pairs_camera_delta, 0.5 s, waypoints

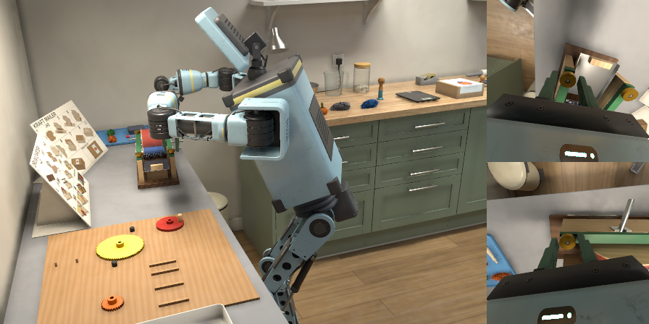R -366 -162 2275, 4 93 36, 44 31 -84, 37. L -297 -52 1984, 3 93 36, -96 12 -24, 38. Base. Camera 1620, -4 -93 -36

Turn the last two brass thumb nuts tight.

R: position x=-1 y=+0 z=+0 rotation rx=-1.8 ry=-46.8 rz=-18.0 | L: position x=+0 y=+0 z=+0 rotation rx=-1.4 ry=-47.1 rz=-17.9 grip=-2 | base forward=+0 left=+0 turn_left=+0.0
